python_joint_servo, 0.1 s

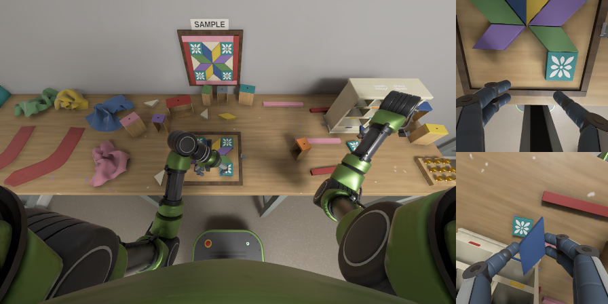R joints 36 28 98 -18 -85 -158, 533 -600 137, 4 -6 -100, -45 89 -7, 37, tips 0 -28 145, 12 26 146, -12 27 146. L joints -14 -2 128 43 -110 121, 393 66 72, 1 -2 -100, -7 -100 2, 68, tips 0 43 145, 12 -42 147, -12 -41 146. Torso joints 598. Base. Head 0 60. Camera 100 -2 747, 50 0 -87, 0 -100 0
right.servo_j([0.636, 0.486, 1.713, -0.312, -1.484, -2.755])
right.gripper.move(0.037)
right.move_thumb(0.000, -0.028, 0.145)
right.move_index(0.012, 0.026, 0.146)
right.move_middle(-0.012, 0.027, 0.146)
left.servo_j([-0.248, -0.038, 2.239, 0.752, -1.918, 2.116])
left.gripper.move(0.068)
left.move_thumb(0.000, 0.043, 0.145)
left.move_index(0.012, -0.042, 0.147)
left.move_middle(-0.012, -0.041, 0.146)
torso.move(0.598)
base.move(0.000, 0.000, 0.000)
head.move(0.000, 1.046)

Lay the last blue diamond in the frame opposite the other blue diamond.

right.servo_j([0.514, 0.355, 1.959, -0.395, -1.603, -2.702])
right.gripper.move(0.022)
right.move_thumb(0.000, -0.017, 0.143)
right.move_index(0.012, 0.017, 0.144)
right.move_middle(-0.012, 0.019, 0.144)
left.move_index(0.012, -0.043, 0.147)
head.move(0.003, 1.046)
